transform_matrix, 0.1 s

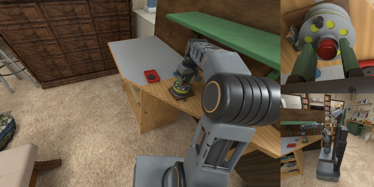R 506 -50 104, 0 0 -100, -32 95 0, 39. Base. Camera 20 170 504, 68 3 -73, 5 -100 0
matrix: -0.947 -0.323 -0.003 0.506 -0.323 0.947 -0.003 -0.050 0.004 -0.002 -1.000 0.104; gripper: 0.039
base: 0.000 0.000 0.000

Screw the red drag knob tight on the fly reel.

matrix: -0.691 -0.723 -0.002 0.506 -0.723 0.691 -0.005 -0.049 0.005 -0.002 -1.000 0.104
